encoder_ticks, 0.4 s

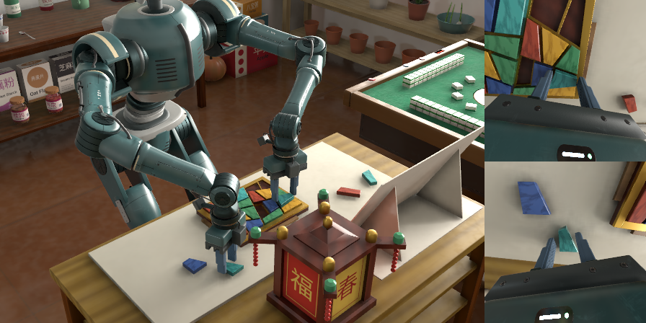R joints 87 39 -110 75 -86 68 -159, 540 -267 34, 0 0 -100, -24 97 0, 39. L joints 84 14 -104 82 -93 74 50, 478 25 50, 0 0 -100, 32 95 0, 48. Torso joints 351. Base. Camera 1298 -1035 991, -57 62 -53, 74 67 -1
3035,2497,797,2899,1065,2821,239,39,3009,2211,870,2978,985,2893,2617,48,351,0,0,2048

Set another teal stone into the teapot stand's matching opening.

3030,2493,795,2893,1063,2819,239,23,3006,2210,869,2976,983,2890,2617,63,351,0,0,2048
